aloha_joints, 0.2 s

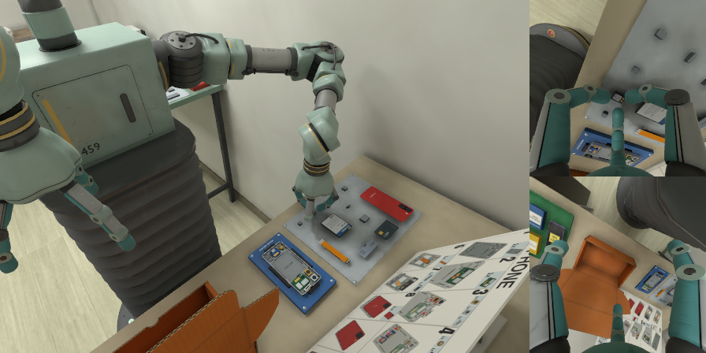R joints 151 27 -126 131 -66 71 145, 312 -119 299, 0 0 -100, 0 100 0, 142, tips 0 -82 147, 71 41 147, -71 41 147. L joints 66 69 -86 125 -137 96 87, 364 337 15, 0 0 -100, 50 86 0, 23, tips 0 20 133, 17 -10 132, -17 -9 132. Torso joints 398. Base. Camera 684 -86 608, -57 48 -66, 67 75 -4
[1.161, 1.206, -1.494, 2.176, -2.384, 1.682, 1.524, 0.16, 0.000, 0.020, 0.133, 0.017, -0.010, 0.132, -0.017, -0.009, 0.132, 2.628, 0.463, -2.198, 2.290, -1.147, 1.241, 2.532, 1.00, 0.000, -0.082, 0.147, 0.071, 0.041, 0.147, -0.071, 0.041, 0.147, 0.398, 0.000, 0.000, 0.000]

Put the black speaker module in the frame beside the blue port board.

[1.142, 1.203, -1.497, 2.166, -2.393, 1.663, 1.530, 0.17, 0.000, 0.020, 0.132, 0.018, -0.010, 0.132, -0.017, -0.009, 0.132, 2.628, 0.464, -2.198, 2.290, -1.148, 1.241, 2.532, 1.00, 0.000, -0.082, 0.147, 0.071, 0.041, 0.147, -0.071, 0.041, 0.147, 0.398, 0.000, 0.000, 0.000]
